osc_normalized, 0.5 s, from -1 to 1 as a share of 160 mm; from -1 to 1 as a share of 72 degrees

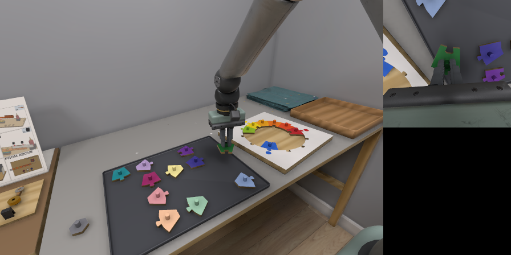R 520 -15 81, 0 0 -100, 31 95 0, 11. Base. Camera 95 323 437, 79 -39 -47, -47 -88 -7

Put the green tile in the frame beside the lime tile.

[0.129, -0.367, 0.002, -0.001, 0.001, 0.554, 1.00, 0.000, 0.000, 0.000]
